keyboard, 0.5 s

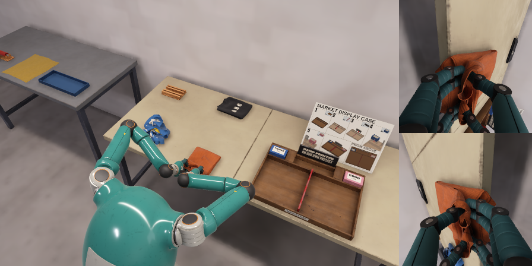R -6 1339 1008, 34 67 66, -34 74 -58, 0, tips 0 -9 143, 12 7 145, -12 9 146. L -91 1340 1058, 38 67 63, 31 -74 60, 1, tips 0 10 144, 12 -9 145, -12 -8 145. Base. Camera 2176, -1 71 71, 100 1 0

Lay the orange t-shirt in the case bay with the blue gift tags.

R> a5 f2 s8 i1 q1 L> a5 f2 s9 x1
